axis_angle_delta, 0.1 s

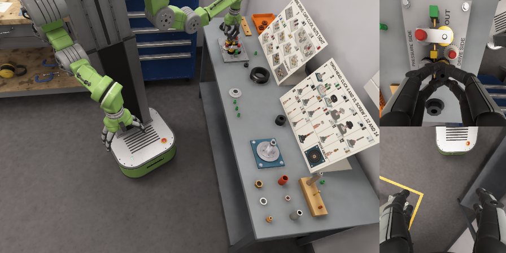R 430 -160 974, 0 0 -100, 0 100 0, 126, tips 18 -74 147, 18 74 147, -18 74 147, -18 -74 147. L 70 670 874, 0 0 -100, -43 -90 0, 0, tips 19 0 145, 18 -7 146, -18 -1 145, -18 6 148. Base. Camera 950 -231 1761, -45 32 -83, 56 83 2

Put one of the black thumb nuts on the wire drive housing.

right position: 0.0 0.0 0.0; index: 0.0 0.0 0.0; middle: 0.0 0.0 0.0; ring: 0.0 0.0 0.0
left position: 0.1 0.0 -0.1; rotation: 0.00 0.00 -1.00 30.1; gripper: 0.0; thumb: -0.1 -1.0 -0.5; index: 0.0 2.0 -1.0; middle: 0.0 1.7 -0.9; ring: 0.0 -2.3 -1.2
base: 0.0 0.0 0.0
